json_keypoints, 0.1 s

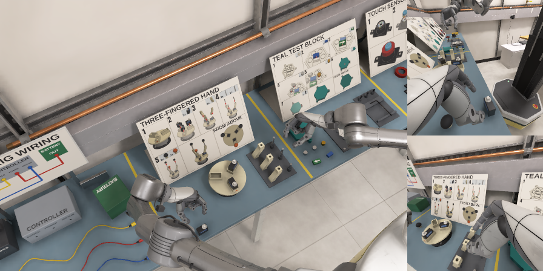R 557 -181 193, 1 64 -77, 100 -2 0, 17, tips 15 27 134, 16 74 135, 7 47 80, -11 43 71. L 571 241 75, -50 4 -86, 8 100 -1, 31, tips 13 -18 134, 16 -84 135, 7 -47 80, -11 -44 71. Camera 131 446 1407, 44 -27 -85, -59 -81 -5
{"right": {"points": [556.5, -258.4, 285.4, 538.8, -181.0, 193.5, 575.8, -181.6, 193.3], "thumb": [14.7, 27.2, 134.1], "index": [16.1, 74.1, 135.0], "middle": [7.1, 46.7, 80.2], "ring": [-10.7, 43.4, 71.2]}, "left": {"points": [631.3, 236.4, 178.8, 573.0, 266.2, 75.0, 568.7, 215.3, 75.4], "thumb": [13.3, -18.1, 133.8], "index": [15.7, -83.9, 135.5], "middle": [6.9, -46.9, 79.7], "ring": [-10.7, -43.7, 71.5]}}

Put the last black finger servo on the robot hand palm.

{"right": {"points": [556.5, -258.3, 285.4, 538.7, -181.0, 193.5, 575.8, -181.5, 193.4], "thumb": [14.3, 27.3, 134.1], "index": [16.4, 73.9, 134.7], "middle": [7.1, 46.8, 80.5], "ring": [-10.6, 43.4, 71.3]}, "left": {"points": [626.9, 235.8, 173.0, 568.7, 266.0, 69.3, 564.1, 215.3, 69.6], "thumb": [13.0, -17.5, 133.7], "index": [16.0, -84.5, 135.5], "middle": [6.9, -46.9, 79.8], "ring": [-10.7, -43.5, 71.1]}}
